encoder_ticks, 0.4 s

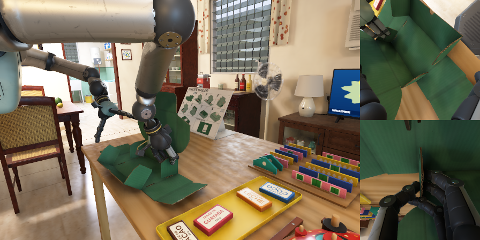R joints 92 33 -122 113 -50 -33 66, 529 -133 68, 42 6 -91, -13 99 0, 0, tips 0 -7 144, 23 11 147, 0 9 146, -23 -18 134. L joints 79 66 -101 125 -39 5 96, 413 115 149, 6 -66 -75, -65 55 -53, 126, tips 0 102 125, 23 -102 129, 0 -103 128, -23 -102 129. Torso joints 766. Base. Camera 152 -751 411, 55 80 -25, 82 -58 -4
3097,2418,660,3330,1476,1675,2794,0,0,-7,144,23,11,147,0,9,146,-23,-18,134,2943,2795,904,3474,1600,2102,3143,126,0,102,125,23,-102,129,0,-103,128,-23,-102,129,766,0,0,2048

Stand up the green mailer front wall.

3084,2408,656,3305,1484,1692,2779,0,0,2,140,23,3,144,0,3,144,-23,-1,145,2715,2899,870,3363,1971,2347,3151,126,0,102,125,23,-102,129,0,-103,128,-23,-102,129,765,0,0,2048
